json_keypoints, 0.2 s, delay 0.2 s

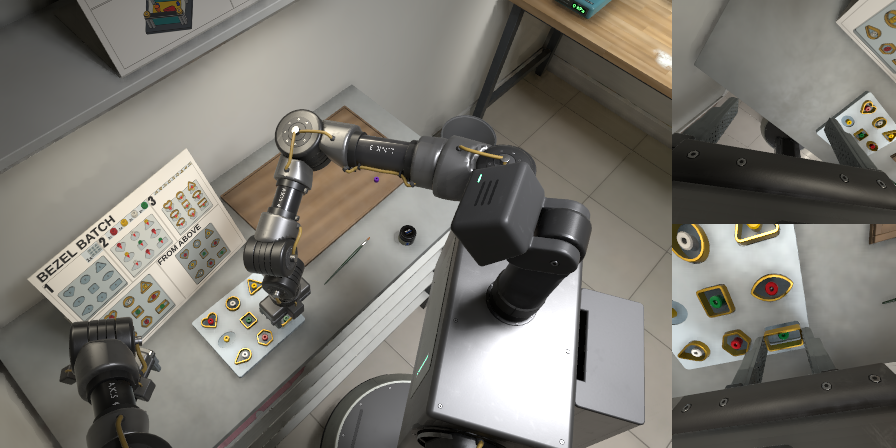R 417 -96 41, 0 1 -100, -49 -87 -1, 45. L 602 193 191, 0 0 -100, 0 -100 0, 110. Base. Camera 223 358 1267, 11 -51 -86, -96 -27 4
{"right": {"points": [416.5, -96.8, 161.2, 432.7, -67.9, 41.4, 400.7, -124.5, 41.1]}, "left": {"points": [602.5, 192.9, 310.5, 602.4, 127.9, 190.5, 602.4, 257.9, 190.5]}, "base": [0.0, 0.0, 0.000]}

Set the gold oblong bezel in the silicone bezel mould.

{"right": {"points": [416.5, -95.2, 152.1, 431.2, -68.8, 32.3, 402.0, -120.4, 32.0]}, "left": {"points": [602.6, 193.0, 310.4, 602.5, 127.9, 190.4, 602.6, 257.9, 190.4]}}
